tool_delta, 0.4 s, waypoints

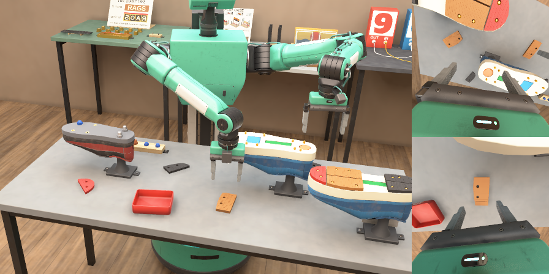R 84 791 1269, -1 100 0, 99 1 -11, 75. L 394 618 1290, 0 100 0, -100 0 8, 110. Base. Camera 907, 1 45 89, 100 -2 0

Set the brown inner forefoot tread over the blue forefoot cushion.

R502501567500499521500 L500500500500500500500 B500500500
